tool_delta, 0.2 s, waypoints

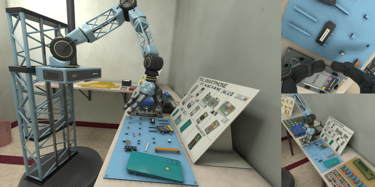R 52 270 725, -6 100 -4, -90 -7 -43, 10, tips 0 -18 158, 30 122 160, 0 16 160, -30 124 157. Camera 314, 1 22 97, 100 -6 0

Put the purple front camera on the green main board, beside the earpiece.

R505524502501498534499t500500499i500504496m500500500r500500500
